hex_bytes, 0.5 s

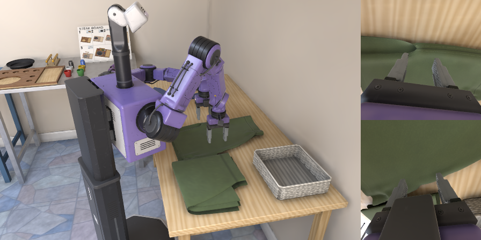R 157 755 1164, 0 100 0, 98 0 18, 67. L 111 748 1375, 1 100 0, 98 -1 19, 55. Base. Camera 815, -1 49 87, 100 2 0

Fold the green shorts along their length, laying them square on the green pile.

86C7F79367F380580669172381796D8008008006B4800800800
